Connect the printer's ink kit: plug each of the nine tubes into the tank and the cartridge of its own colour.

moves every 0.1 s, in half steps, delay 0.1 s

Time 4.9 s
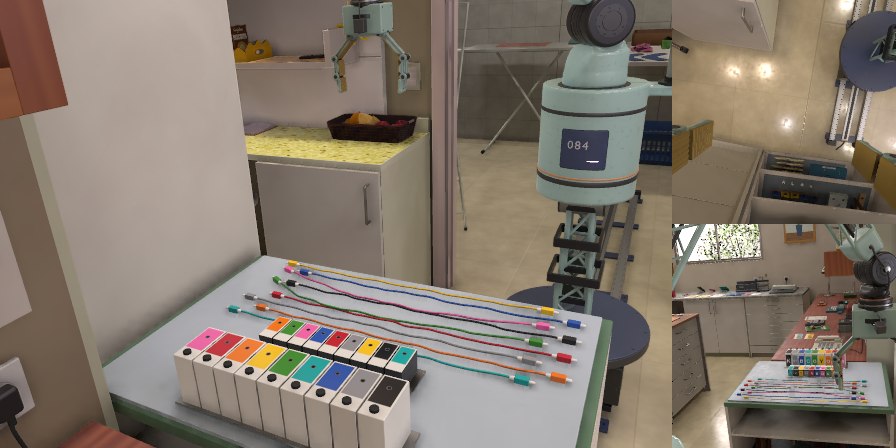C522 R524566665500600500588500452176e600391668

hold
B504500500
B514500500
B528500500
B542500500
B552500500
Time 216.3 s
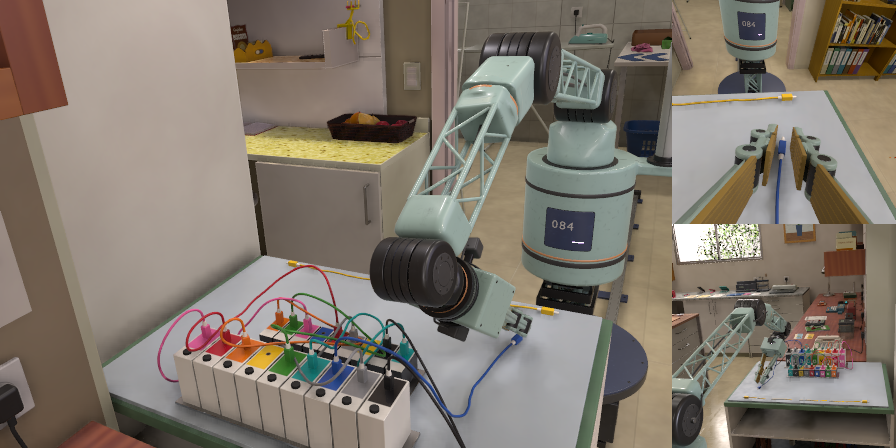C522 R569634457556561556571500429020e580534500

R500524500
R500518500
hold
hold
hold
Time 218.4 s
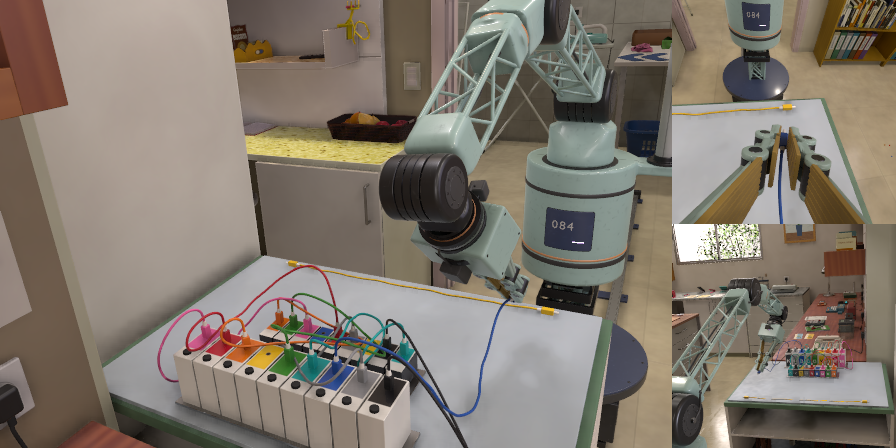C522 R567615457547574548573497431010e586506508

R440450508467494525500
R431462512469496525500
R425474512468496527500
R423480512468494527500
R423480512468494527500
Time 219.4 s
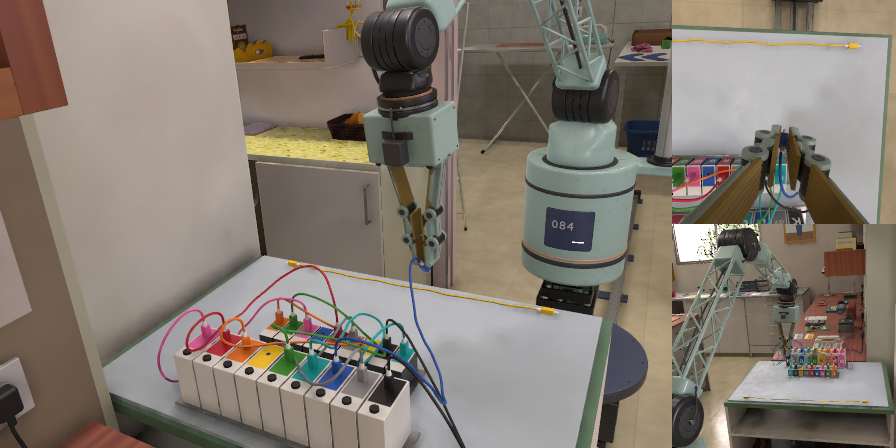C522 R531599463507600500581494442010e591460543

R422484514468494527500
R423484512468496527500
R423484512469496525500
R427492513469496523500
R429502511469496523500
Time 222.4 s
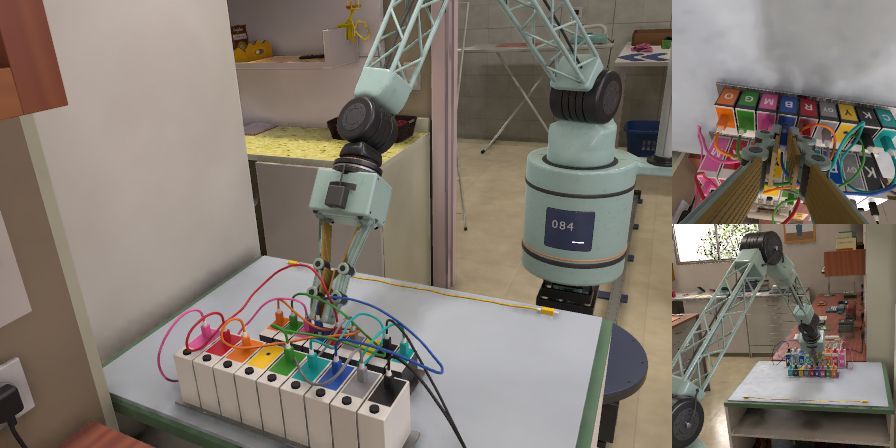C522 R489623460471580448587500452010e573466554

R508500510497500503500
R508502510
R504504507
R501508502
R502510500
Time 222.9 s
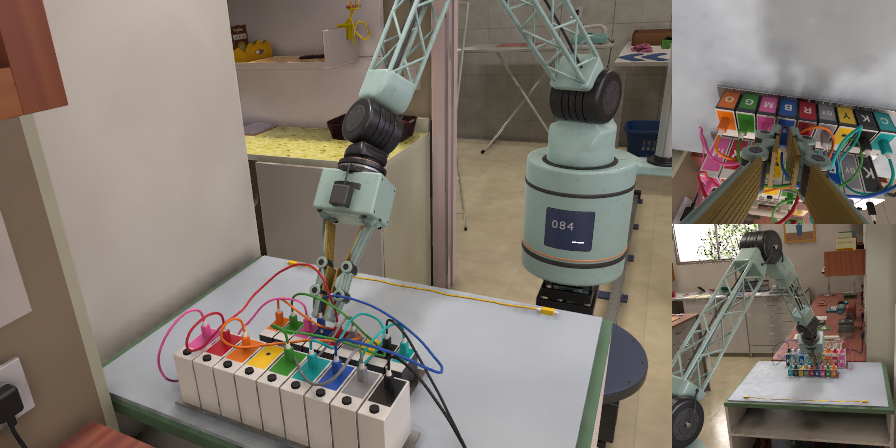C522 R490623461470579446587501451010e573465555

R500516498
R500524498502500499500
R500530498505500497500
R499534498
R499530498
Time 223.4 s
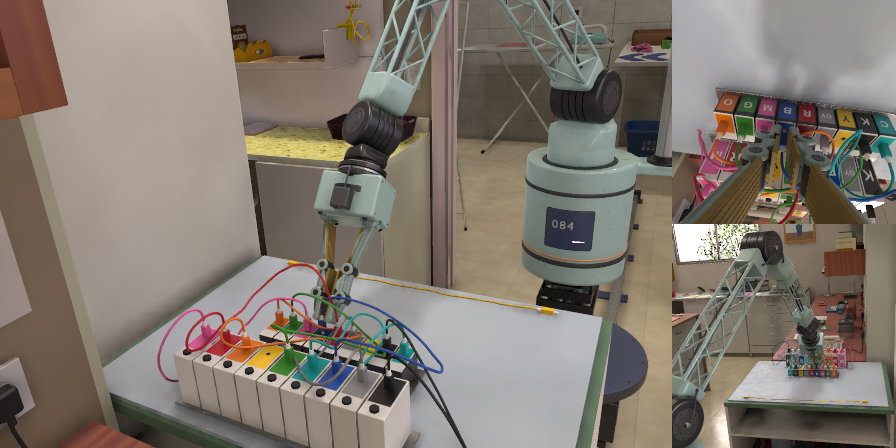C522 R490624462470579446588500452010e572466554

R499524498
R499518498
R499506498502500499500
R500500498
hold
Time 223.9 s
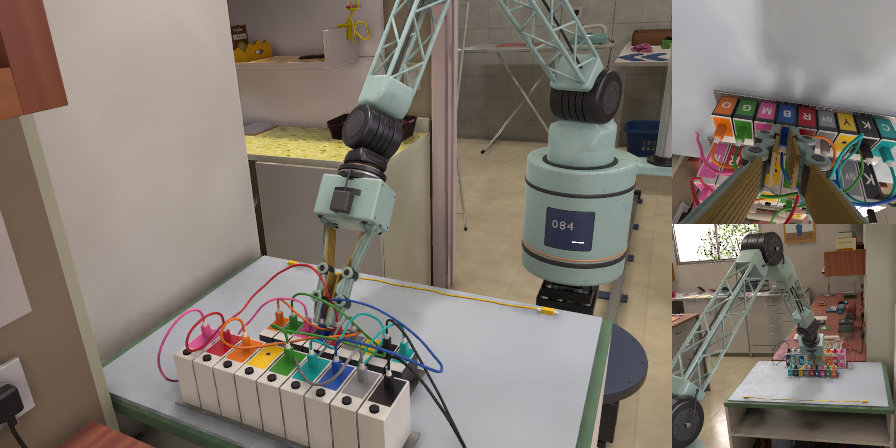C522 R490626462470579447588500452010e572467554

hold
R498498500
hold
hold
hold
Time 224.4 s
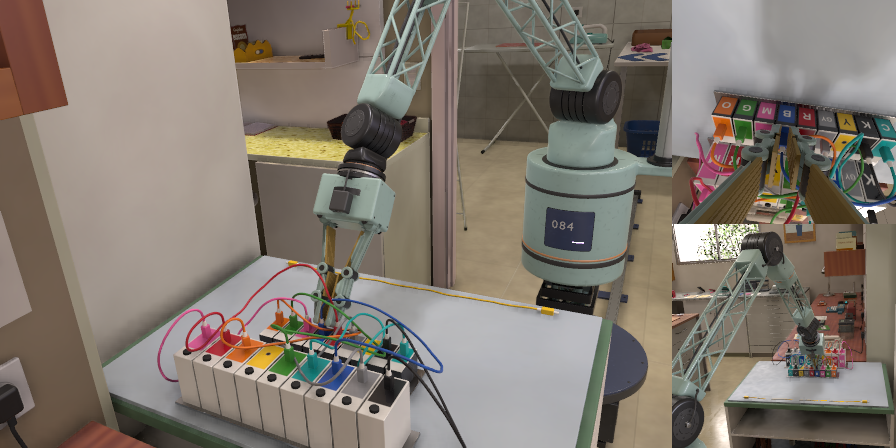C522 R490626462471580447588500452010e572467554

hold
R500498500500500502510
R500498500500500502506
hold
hold
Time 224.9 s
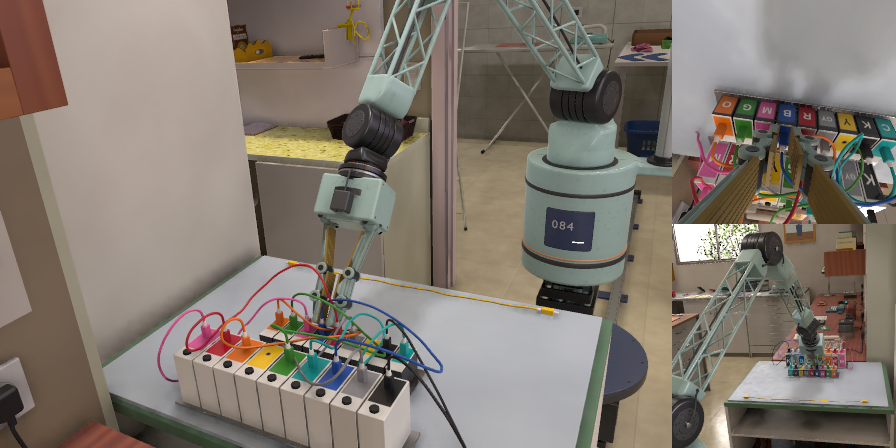C522 R490626462470579447588501452020e572467554

hold
hold
R503492505
R507478512
R515460524
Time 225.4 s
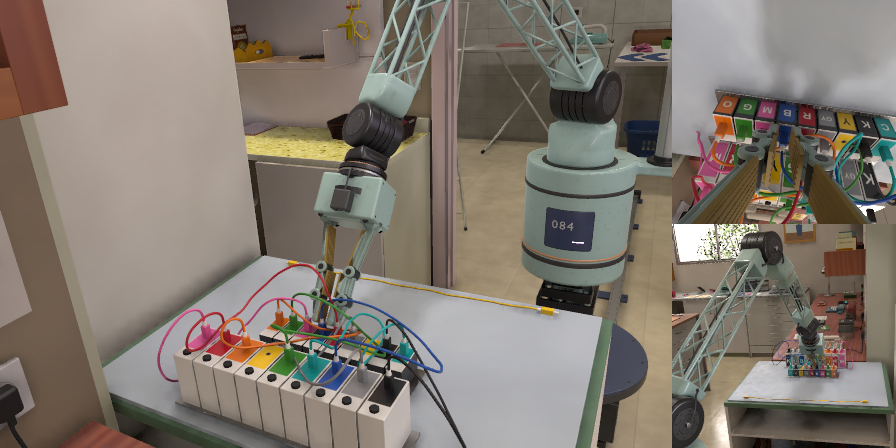C522 R490625462470579447588501452016e573466554

R520450536
R526438544501502496500
R531426551502502492500
R530430547502504490500
R520452534505506489500
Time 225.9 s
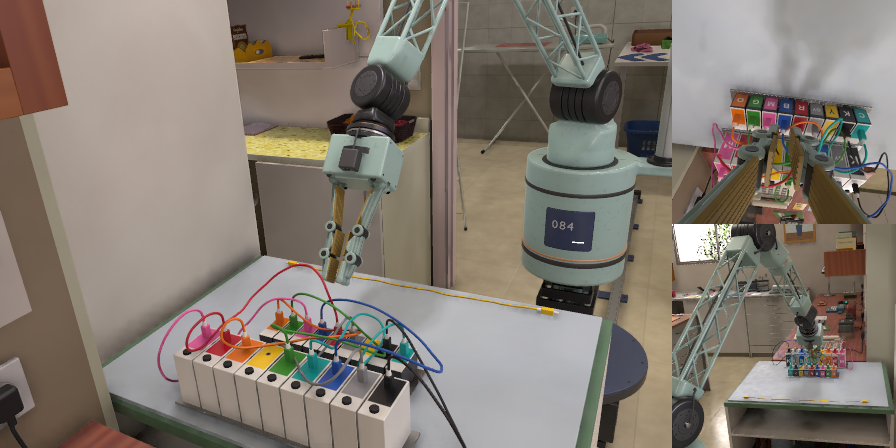C522 R496608472471580447587499450016e580453564

R514474520506506485500
R512480517506506483500
R513474522504508483500
R517468523505510479500
R521468524508512475500
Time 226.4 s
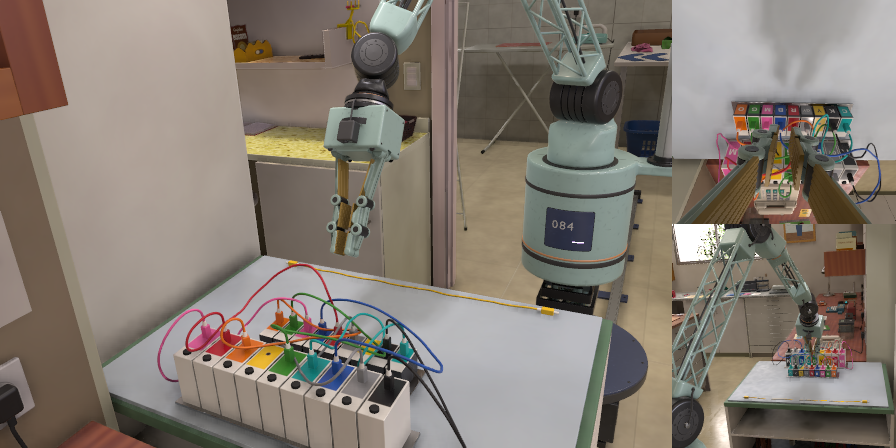C522 R500600478477584452583491445016e586446571

R529468524509514471500
R537468524510516467500
R546472524511518466500
R553478517511518466500
R559488513511516466500
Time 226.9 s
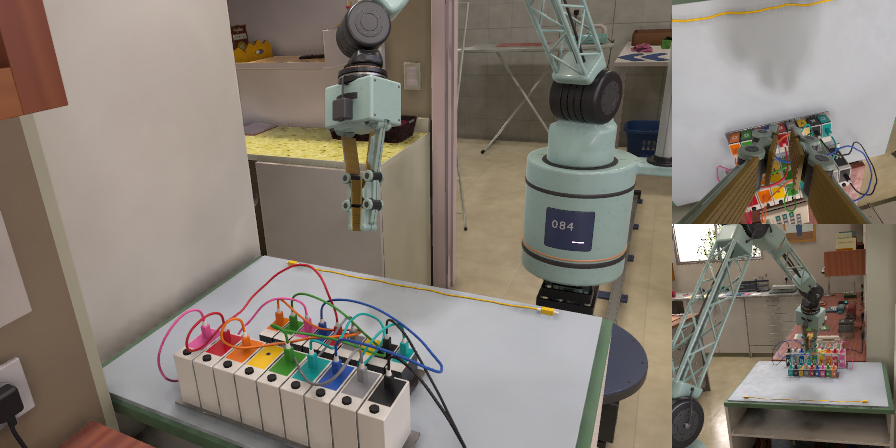C522 R510591485495592461568475432016e589443575

R562496507509516465500
R564504501509516463500
R563508497509516463500
R561512495509516463500
R563514495509516463500
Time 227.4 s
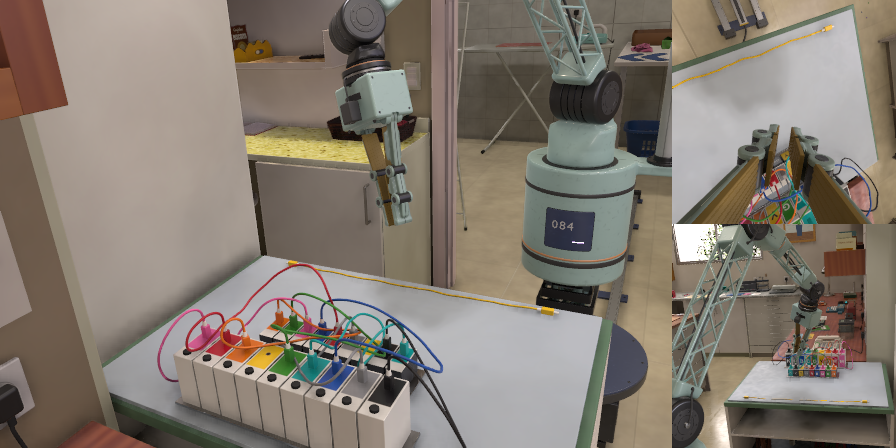C522 R524591487515594468549465420016e588444573

R564516493507516463500
R564516491507516463500
R562516493507516465500
R562516493507516465500
R563514495507516463500
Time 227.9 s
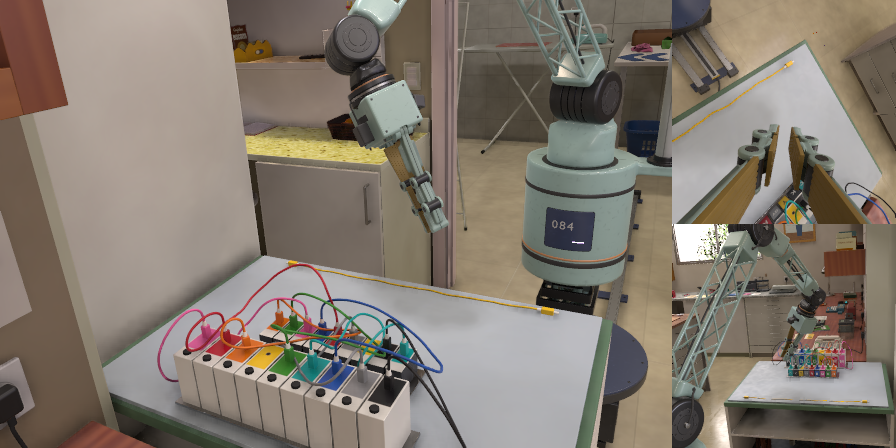C522 R541595486539587471522461411016e583449569

R562514493507518463500
R562518493507518463500
R562520493507518463500
R559524494507516463500
R557526494507516465500
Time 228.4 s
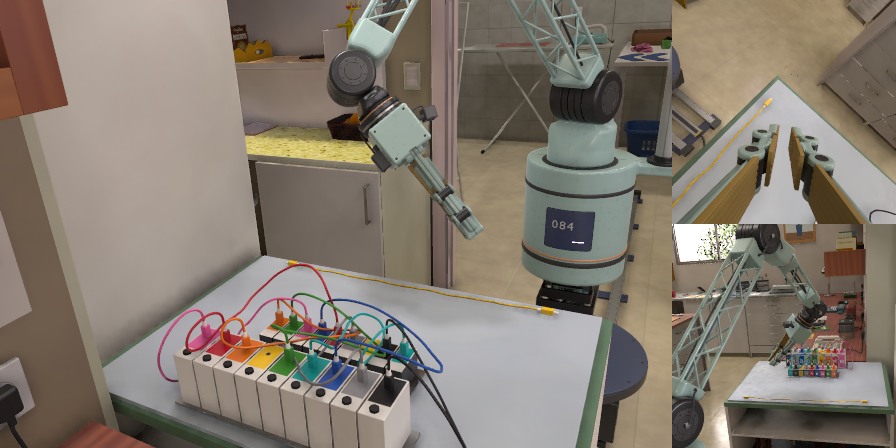C522 R555599486557576470498465406016e577456564

R553530493507518465500
R551534494507518465500
R549538496507518465500
R547540495507518465500
R544544497509518465500
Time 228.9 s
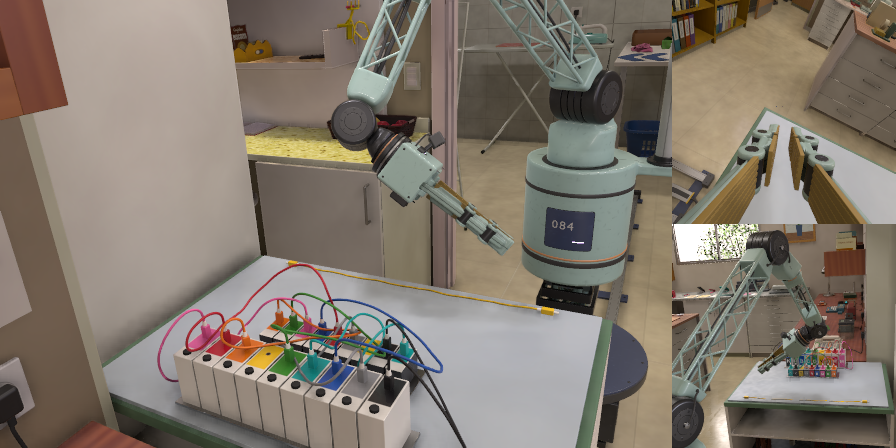C522 R570608485574557465472479406016e568466560

R540546496509518465500
R540550496506518467500
R540558498506516468500
R540560498506512477500
R538558497503508486500
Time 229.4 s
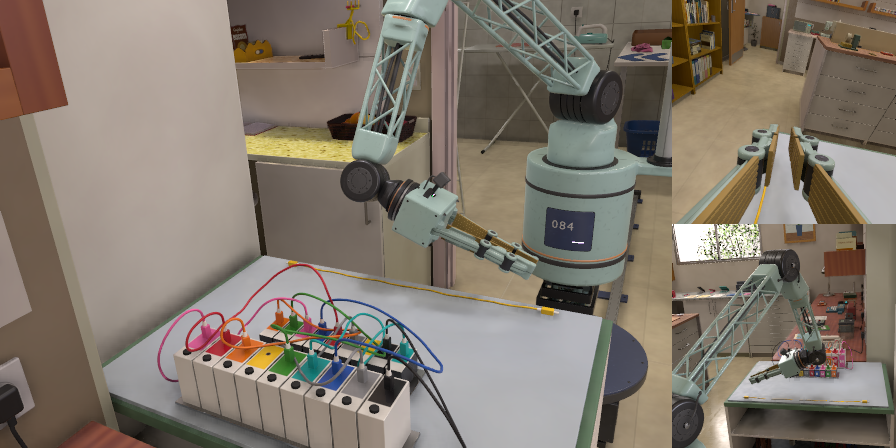C522 R580619484581539457455495411016e557483553

R533548498501504494500
R525538500
R515526500
hold
hold
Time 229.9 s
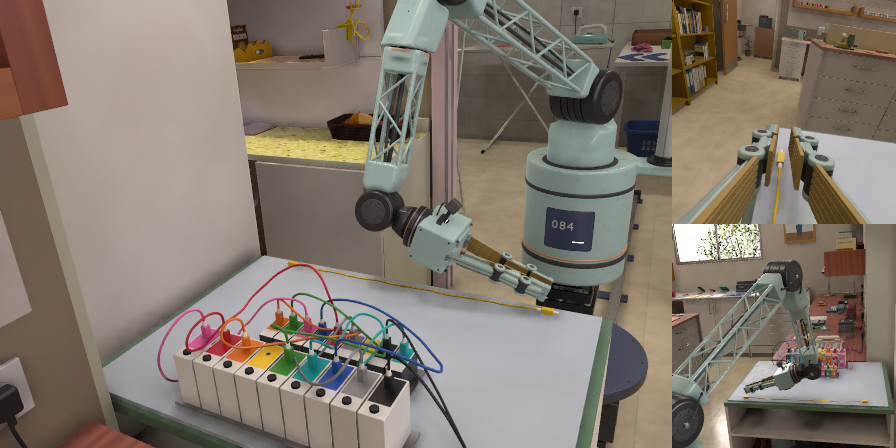C522 R588631484582534454452500412016e553493548

hold
R502500500
R502502500500500500504
R500508498
R500514498
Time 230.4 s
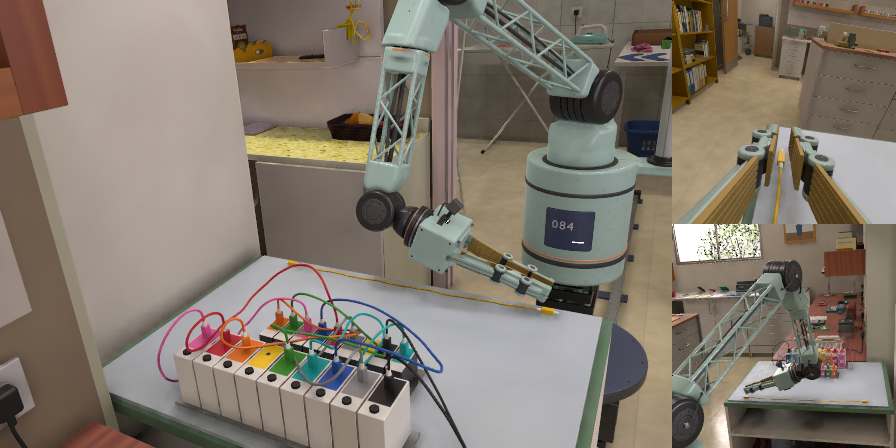C522 R588632484582534454452499412019e553493548

R500520498
R500522500
R500522500
R500520500
R500518500
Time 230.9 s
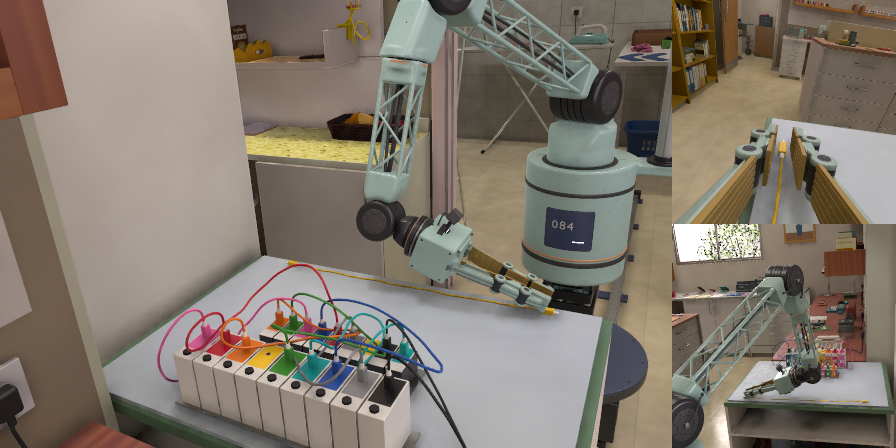C522 R588637483582534455452500412020e551497546

R500512500
hold
hold
R500500500
hold
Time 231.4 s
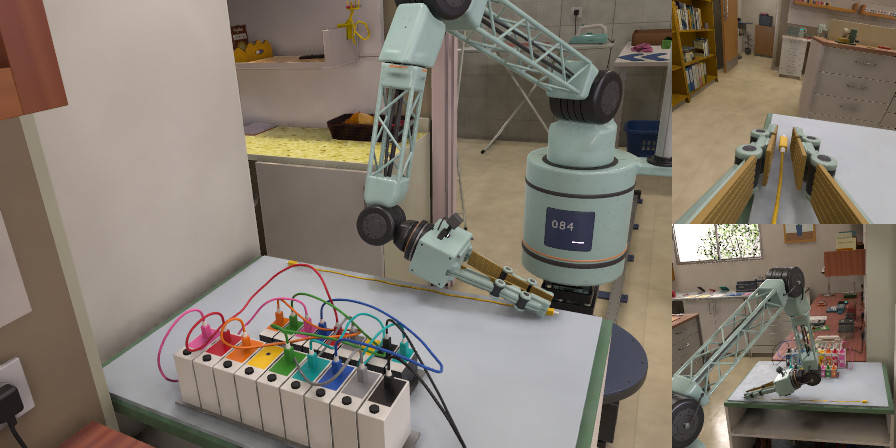C522 R588639483582534454452500412020e550499546

R500500500500500500480
hold
hold
hold
hold
hold
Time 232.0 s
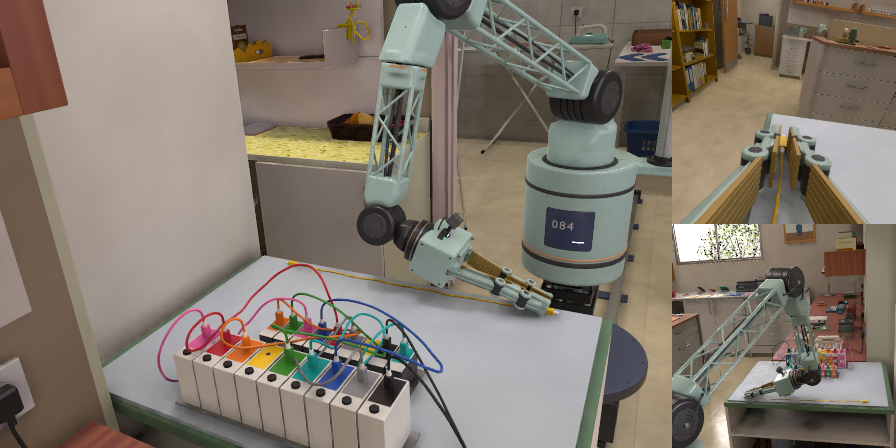C522 R588639483582534454452499412010e550499546

R500494500
R500476500
R500454500
R500434500501498504500
R498420500498494508500
R496408499496486516500
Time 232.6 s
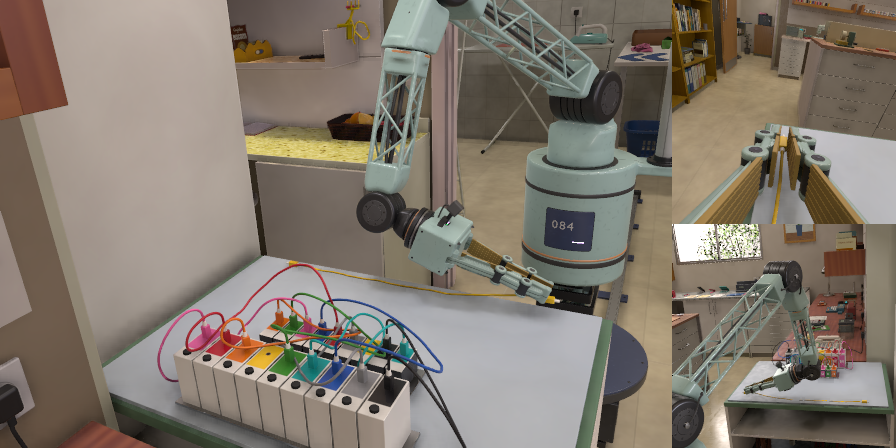C522 R588631483582535454451499413010e554491548

R485406494493480521500
R474414489491478527500
R457432481491478529500
R444446476491476529500
R435462471491476529500
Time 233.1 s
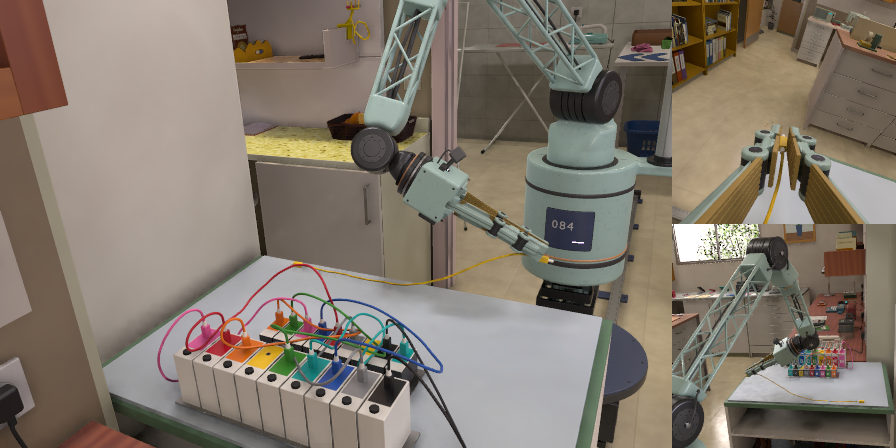C522 R584610482580548463465487407010e569470554

R429476470491478529500
R425484469491480529500
R421486468490480531500
R423488469490480531500
R423488469490480533500
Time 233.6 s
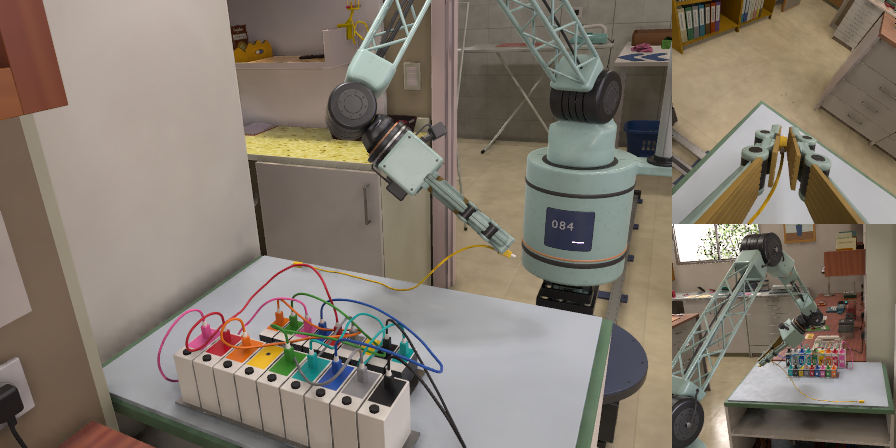C522 R566601475572566476491474404010e573467552

R423488469490480533500
R423488469490480533500
R421488468490480533500
R421488468490478533500
R421488468490478533500
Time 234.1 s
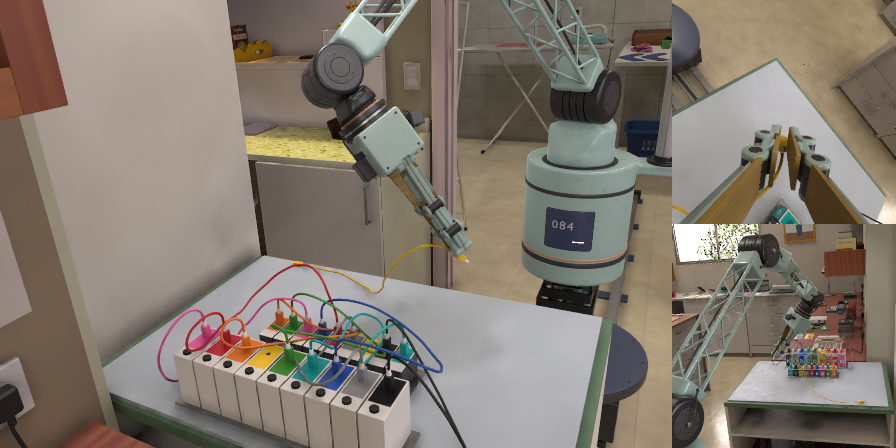C522 R544597466554582483521467408010e574468549

R424490467490480533500
R424490467490480533500
R421488468489478534500
R421488468489478534500
R421488468489480534500
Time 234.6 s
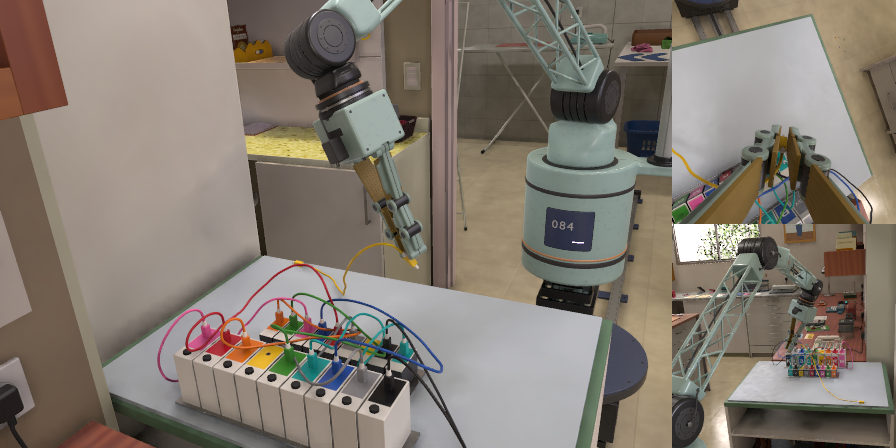C522 R526594458536592484545468417010e575470546

R421488468490480533500
R421488468490478533500
R421488468489478534500
R421490468489480534500
R421488468489480534500
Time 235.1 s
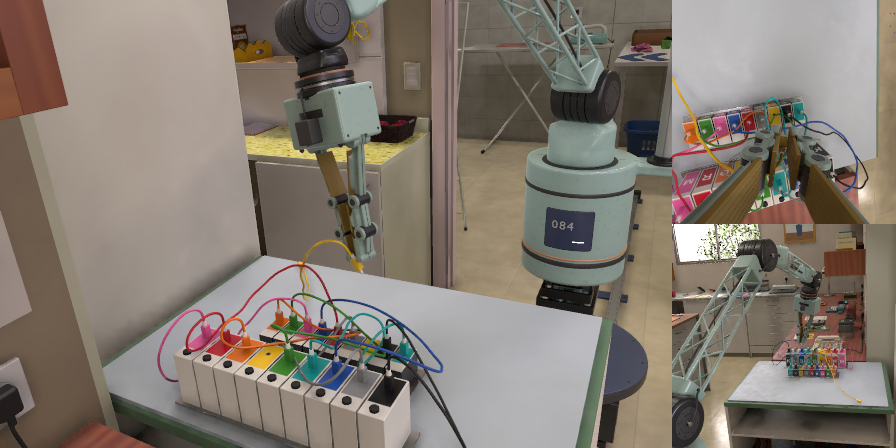C522 R503589449511598481570479432010e575472544

R420490466489478534500
R419498468490478533500
R414518466490482531500
R419544468492486525500
R442570475494492517500
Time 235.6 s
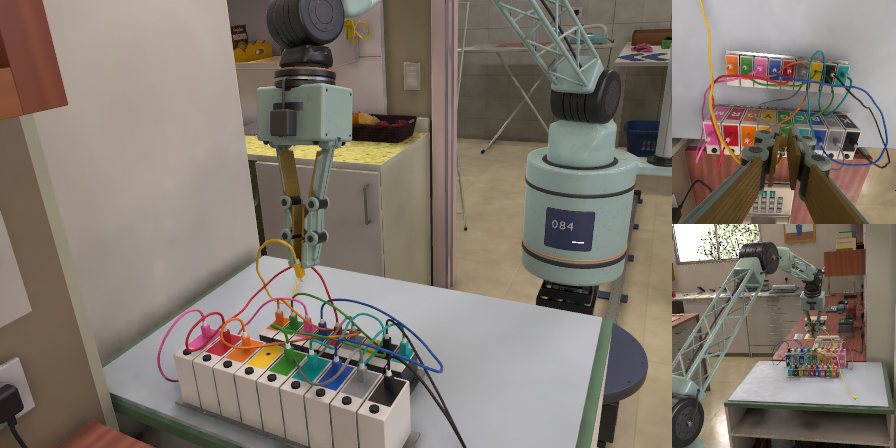C522 R484587442492596474585493447010e572476542

R466584487495496511500
R486582497
R496570501
R501556502
R499538498
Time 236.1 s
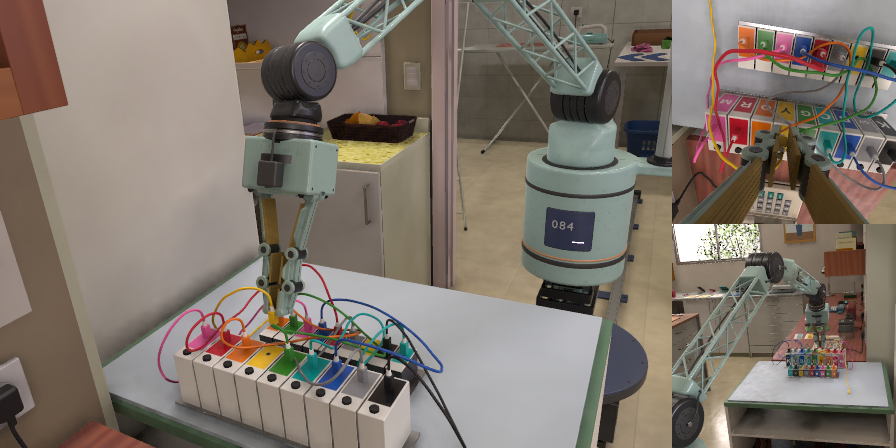C522 R474605437484594470588500453010e567485539

R493522486
R489508479
R487504476
R485502476
R486502474
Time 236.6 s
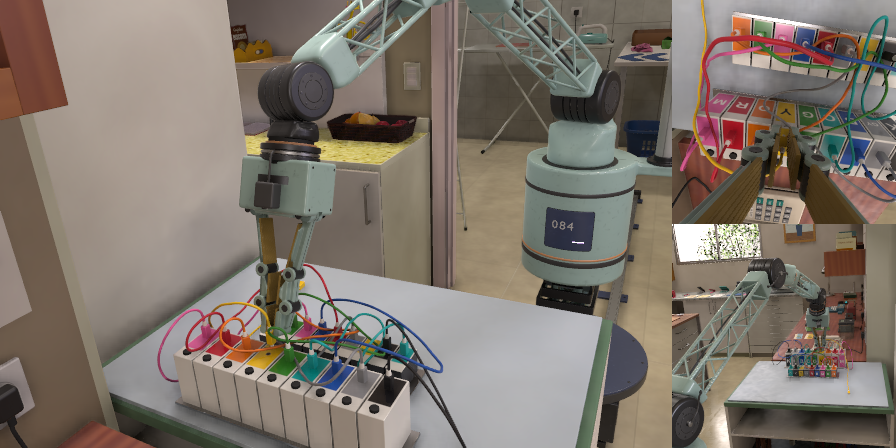C522 R472610433484594471588500452010e565491535

R489500479
R495500488
hold
hold
hold
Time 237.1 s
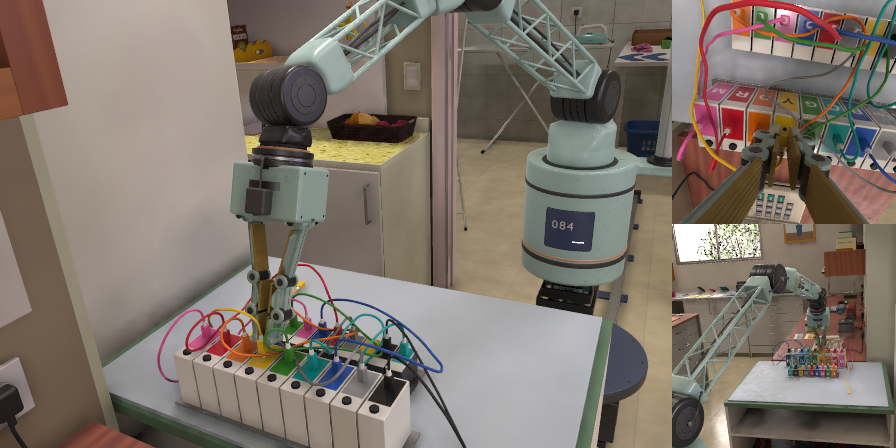C522 R469611429484594470588500452010e564496533

R504500507498500500500
R508502516498500501500
R509502515
hold
R500508500
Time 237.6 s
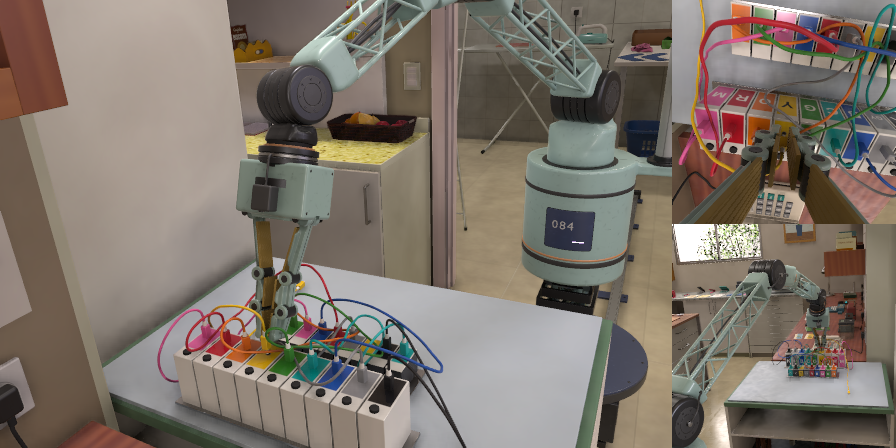C522 R471611431483593469588500452010e565491535

R498510500
R500518500
R500524500502500499500
R499532498
R499536498
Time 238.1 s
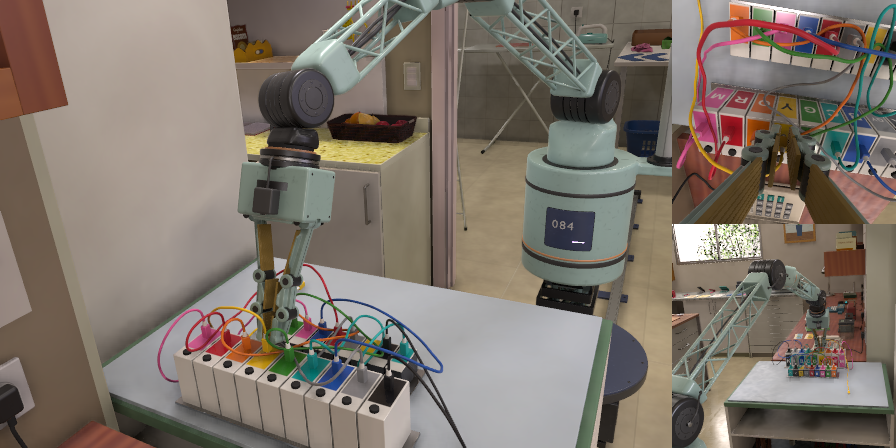C522 R471612432482593468588500452010e565492535

R499540498
R499538498
R500516500
R500498500505502497500
R502496500502500499500
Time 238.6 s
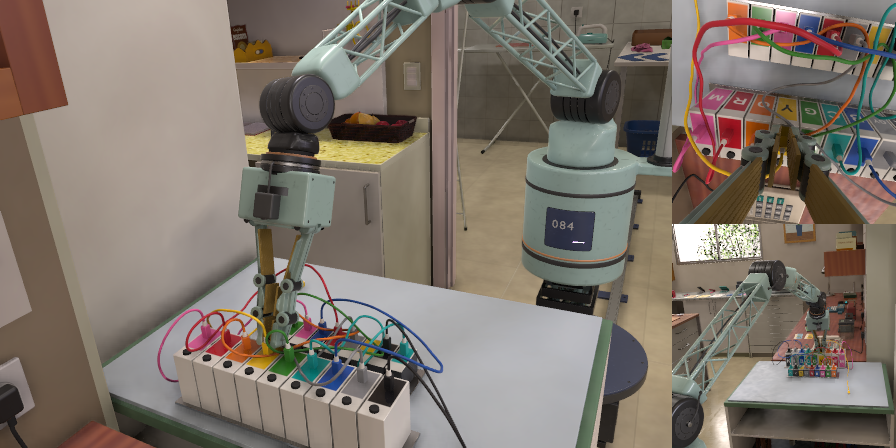C522 R471614431482593468588500453010e565493535

hold
hold
hold
R500496502502502500510
hold
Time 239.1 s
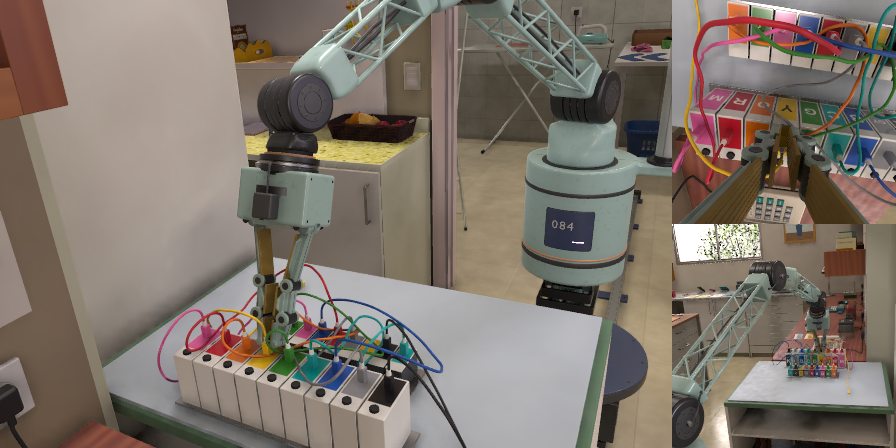C522 R471614431483594469588500452010e565493534

R502496500500500500500
hold
R500500500
hold
R500498502
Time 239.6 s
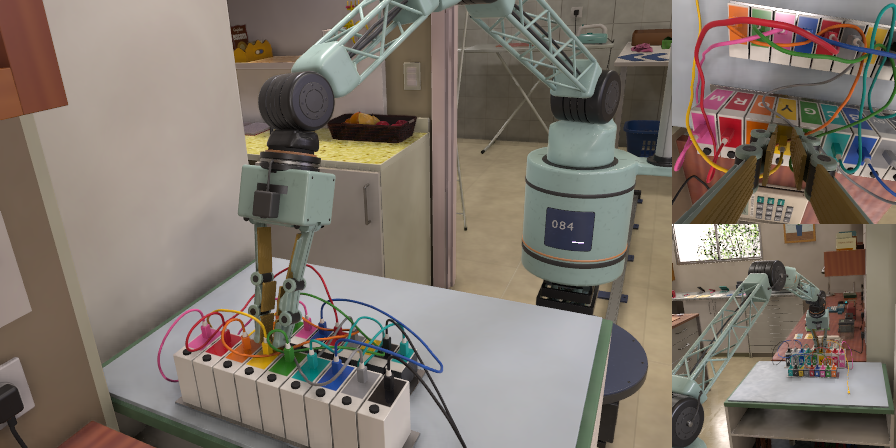C522 R471613431483594470588501452020e565493534

R505484505
R507466512
R510444519
R512430528
R516426545505498497500
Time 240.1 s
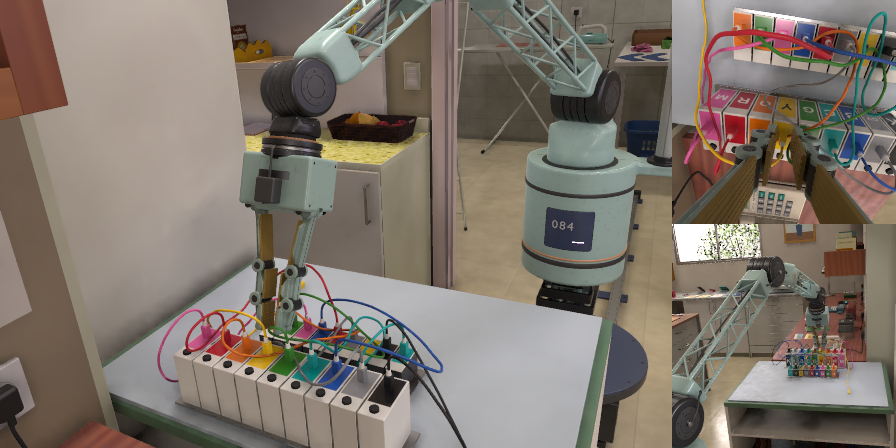C522 R472608433482594469588501452020e567487537

R515428564512496495500
R509452572523494489500
R505480571534490488500
R501506570539490485500
R501516570539490485500
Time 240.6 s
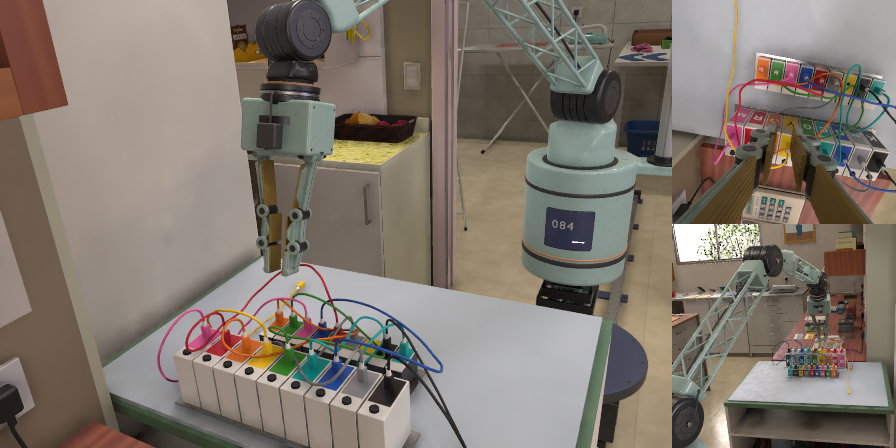C522 R475592449488597481590503456020e569479543

R499524570541490485500
R500530566541490485500
R500532566540490487500
R497532569540490487500
R498534567540490487500
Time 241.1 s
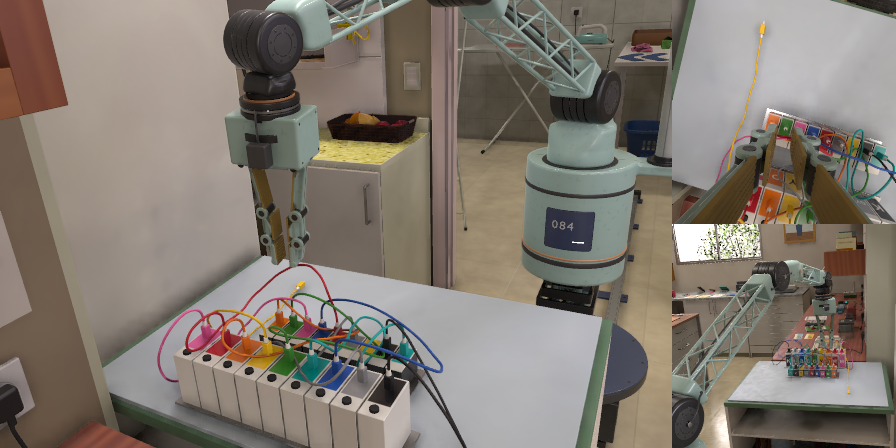C522 R475597467499599512594505466020e561495536

R499538564541490485500
R501540562543490486500
R500546560542490488500
R502550560542488488500
R500550558540488487500
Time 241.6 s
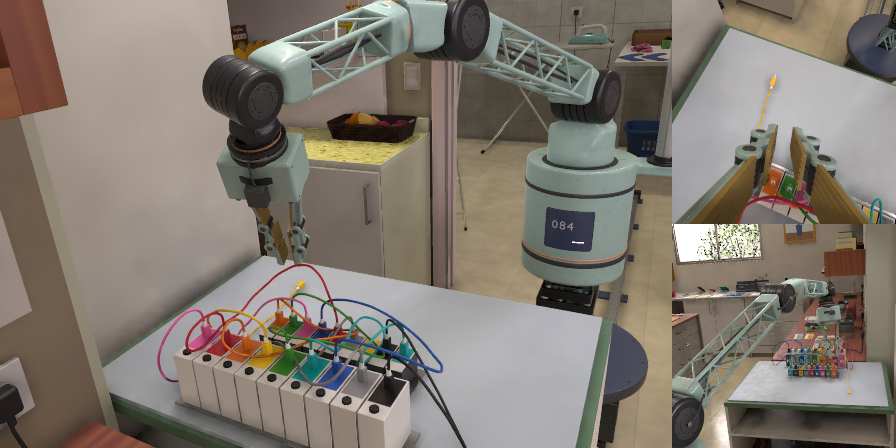C522 R474605482507591540597504475020e554519528

R500552551536490488500
R500552549532492489500
R501552546525494492500
R500554541520496495500
R501544535513498497500
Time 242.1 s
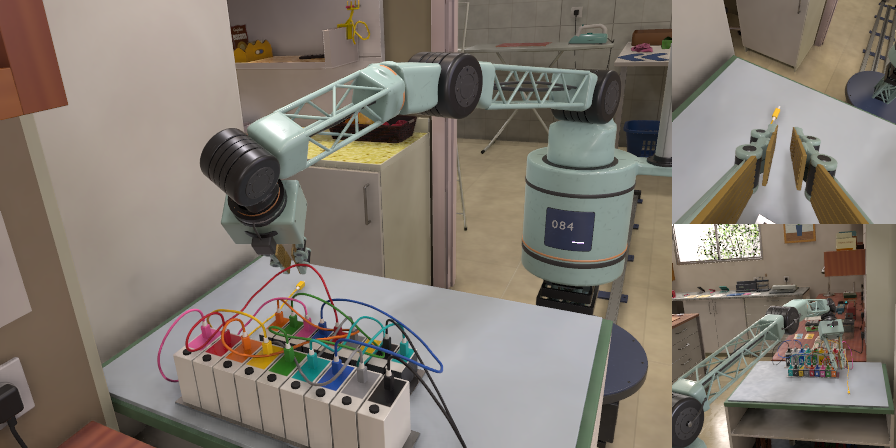C522 R474618497510575565599500485020e550543523

R500534525
R501516513
hold
R500500498
hold
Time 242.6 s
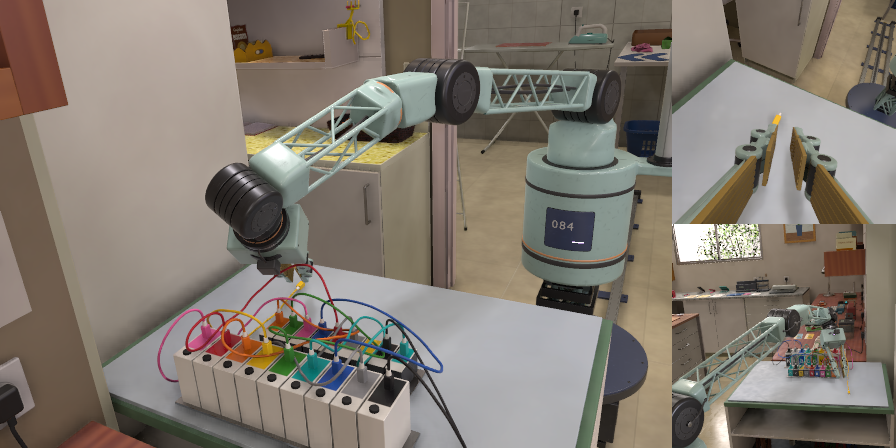C522 R474625503511571570599499485020e549545523

R499498498
R498490485498500501500
R496480468493500502500
R494470451485500502500
R490464440477500502500
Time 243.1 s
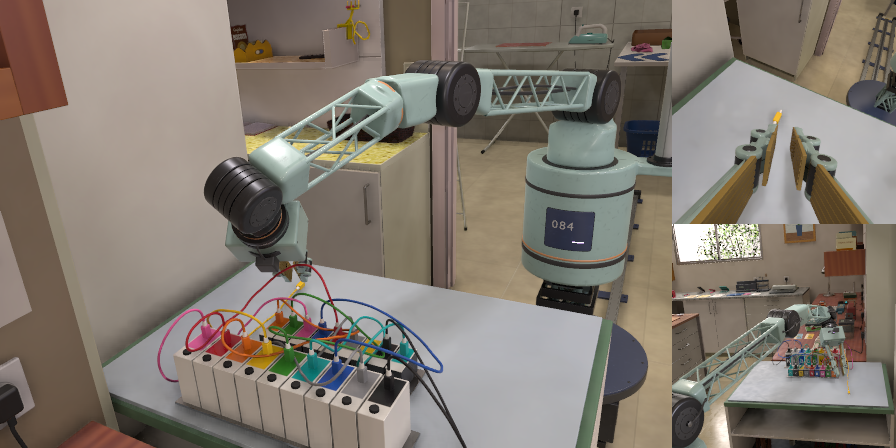C522 R473623499510573568599500485020e550546522

R488462439474500504500
R489466444476500504500
R493476455481500503500
R494482466483500502500
R496490483
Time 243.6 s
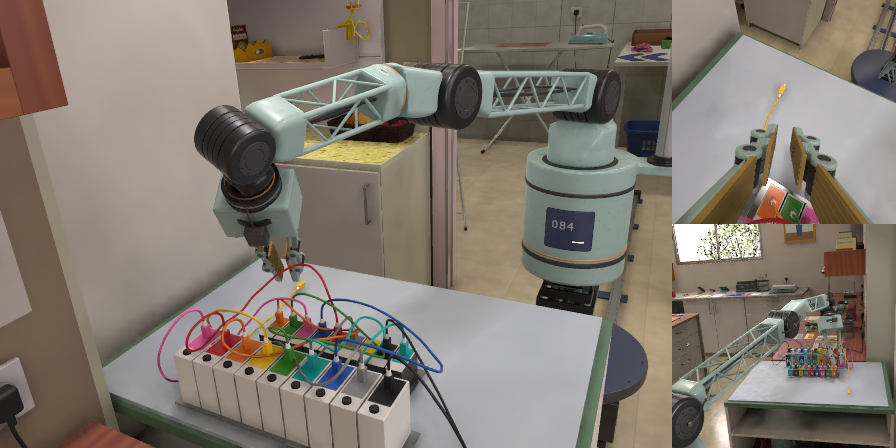C522 R471614485508585553599500486020e550546522

R498496493
hold
hold
hold
hold
